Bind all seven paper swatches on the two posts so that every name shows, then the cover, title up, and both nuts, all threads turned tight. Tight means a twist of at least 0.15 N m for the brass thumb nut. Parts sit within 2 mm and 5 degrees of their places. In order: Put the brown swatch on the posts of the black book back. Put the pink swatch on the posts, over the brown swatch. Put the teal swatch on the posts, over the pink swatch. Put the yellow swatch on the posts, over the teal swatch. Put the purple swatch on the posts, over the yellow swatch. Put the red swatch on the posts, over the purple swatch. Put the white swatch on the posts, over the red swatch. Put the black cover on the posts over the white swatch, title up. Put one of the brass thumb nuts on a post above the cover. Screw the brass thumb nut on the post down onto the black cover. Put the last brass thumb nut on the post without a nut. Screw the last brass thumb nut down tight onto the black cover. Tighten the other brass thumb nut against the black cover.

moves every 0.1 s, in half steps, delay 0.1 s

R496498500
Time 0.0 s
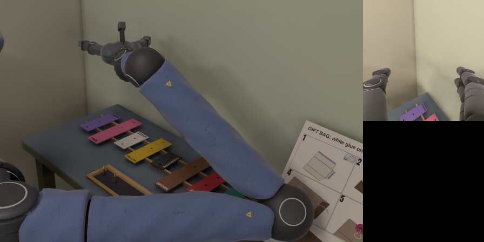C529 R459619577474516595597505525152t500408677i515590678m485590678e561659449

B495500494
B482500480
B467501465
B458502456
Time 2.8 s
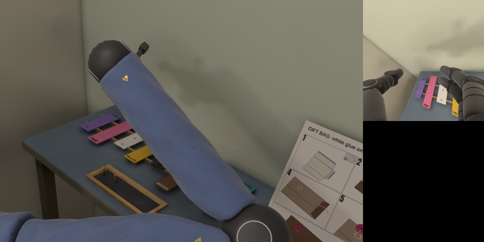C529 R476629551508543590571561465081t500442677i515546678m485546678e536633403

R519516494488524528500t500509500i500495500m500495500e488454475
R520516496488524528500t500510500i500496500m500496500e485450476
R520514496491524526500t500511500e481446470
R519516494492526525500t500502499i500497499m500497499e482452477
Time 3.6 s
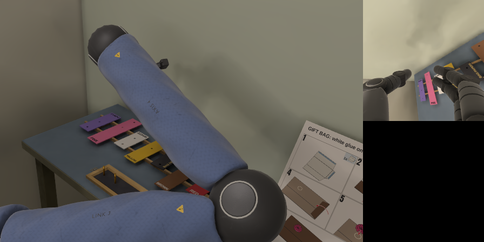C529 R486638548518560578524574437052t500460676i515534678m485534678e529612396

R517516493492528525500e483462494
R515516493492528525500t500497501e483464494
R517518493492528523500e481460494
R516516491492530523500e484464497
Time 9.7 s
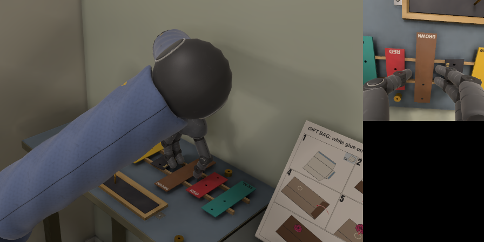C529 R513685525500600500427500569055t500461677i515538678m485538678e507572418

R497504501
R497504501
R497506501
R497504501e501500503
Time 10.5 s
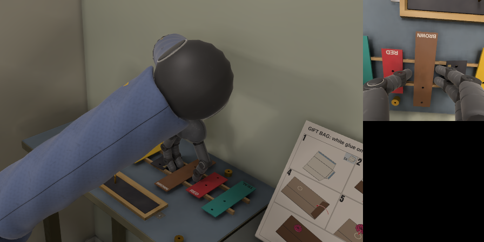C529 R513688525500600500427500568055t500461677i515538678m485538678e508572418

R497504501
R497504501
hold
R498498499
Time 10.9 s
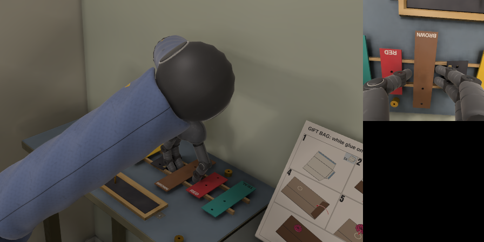C529 R513689525500600500427500568055t500461677i515538678m485538678e509573418

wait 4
Ri500501500
R498496499
R498494499498500499500
R498492499
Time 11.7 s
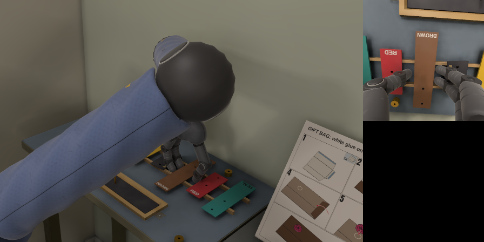C529 R513688525500600500427500569055t500461677i515539678m485538678e508573418

hold
Ri500499500
hold
R497498501
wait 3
R497498501
hold
hold
Rt500505500i500495500m500495500
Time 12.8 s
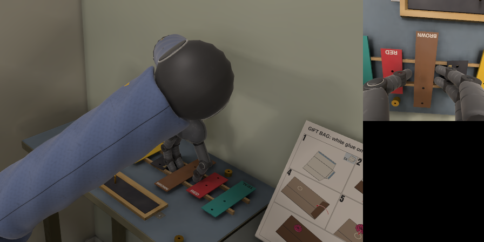C529 R513688525500600500427500569055t500461677i515538678m485538678e508572419

hold
Rt500505500i500495500m500495500
Rt500505500i500495500m500495500
Rt500501500i500499500m500499500
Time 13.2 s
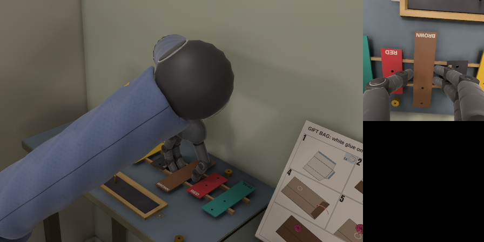C529 R513688525500600500427500569046t500465677i515533678m485533678e508572419

hold
hold
hold
R497492501
R497486501
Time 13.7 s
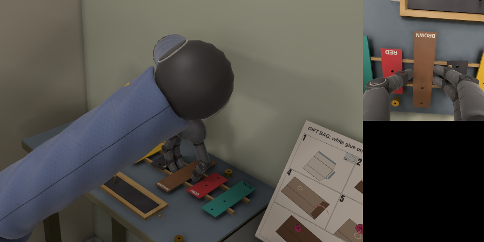C529 R513688525500600500427500569046t500465677i515533678m485534678e508572419

R497476501
R496466501500498500500
R488456498500490500500
R483452494500480500500
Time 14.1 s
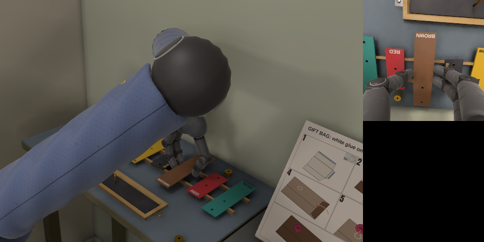C529 R512681525500600500425500566046t500465677i515533678m485534678e506570417

R475458492500470500500e477474488
R472470490498464499500
R470482490498464499500
R472490488500462500500
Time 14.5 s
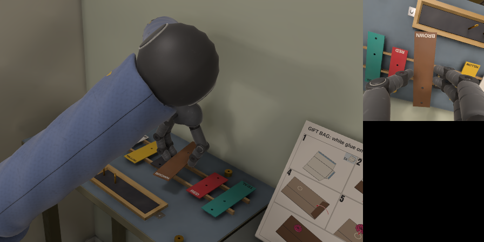C529 R507675523500600500411501546046t500465677i515533678m485534678e501564415

R472496488500462500500
R470498488499462502500e491492489
R470498490499464502500
R470498490500464500500
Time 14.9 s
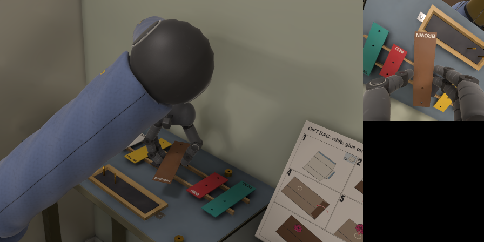C529 R501675520500600500402500520046t500465677i515533678m485534678e499562412

R470498490500462500500
R470498488500462500500
R472498488500462500500e489490490
R470498488498462499500
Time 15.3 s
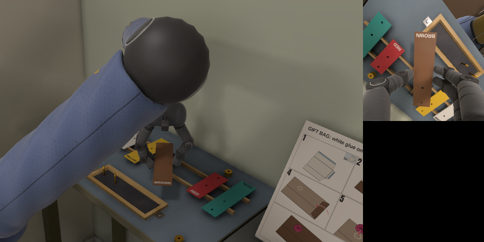C529 R496675518500600500400500492046t500465677i515533678m485534678e497561409

R470496490498464499500
R470498490499464502500
R472498490499462502500
R472498488500462500500
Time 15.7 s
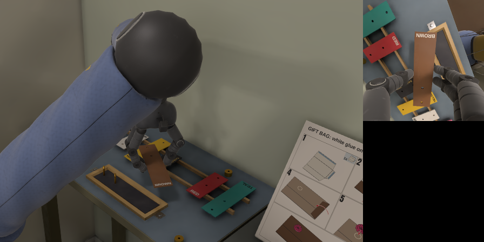C529 R490675515500600500406500465046t500465677i515533678m485534678e495559408

R470498488500464500500e491494489
R470498488500464500500e489492488
R470502490499462502500
R472506490499464502500
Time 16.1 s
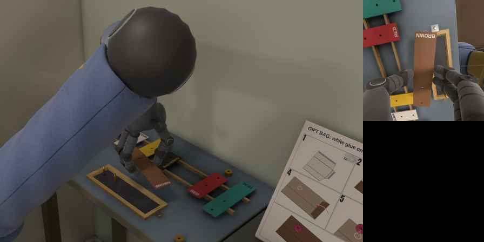C529 R484675513500600500420500441046t500465677i515533678m485534678e493557406

R478512490500470500500
R483512494500478500500
R488508498
hold
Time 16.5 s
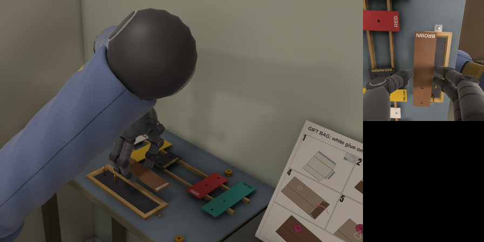C529 R480678511500600500431500428046t500465677i515533678m485534678e493558405

hold
hold
R482500492
R466502482e494498485
R457504477
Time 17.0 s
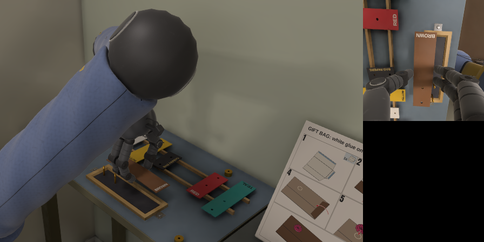C529 R478678510500600500431500428046t500465677i515533678m485534678e493557404

R459504478
R475502487
hold
hold
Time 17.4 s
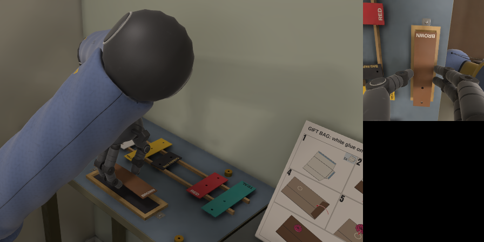C529 R472679506500600500430500428046t500465677i515533678m485534678e492557402

hold
R496500501
R496504501
R497504501
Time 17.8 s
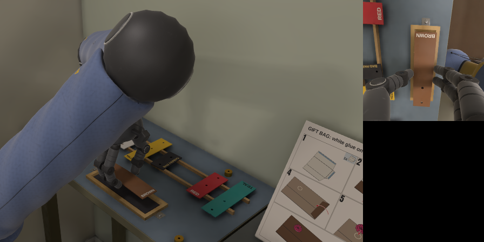C529 R472680506500600500430500428046t500465677i515533678m485534678e493557402

R497504501
R497504501
R497504501
R497506501
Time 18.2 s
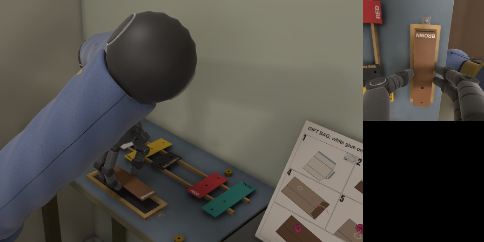C529 R472681506500600500430500428046t500465677i515533678m485534678e493558403

R497510501
R498514499
R498514499
R497512501e505504504
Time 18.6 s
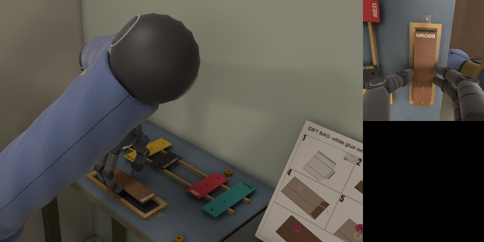C529 R472684506500600500430500428046t500465677i515533678m485534678e495559404

R497510501
R497506501
hold
hold
